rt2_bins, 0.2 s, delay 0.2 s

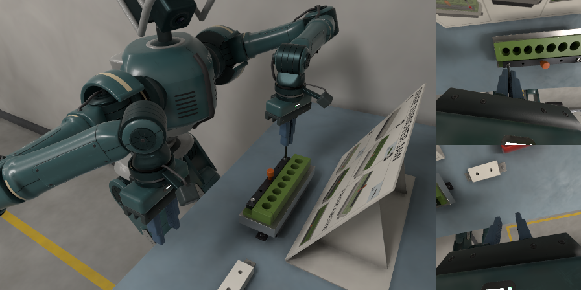R 311 -364 154, 0 0 -100, 1 -100 0, 30. L 369 24 139, -1 2 -100, -30 -95 -1, 5. Base. Camera 629 -627 586, -49 68 -55, 83 55 -6

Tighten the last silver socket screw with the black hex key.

0 128 128 128 128 128 128 185 128 128 130 130 128 186 255 128 128 128
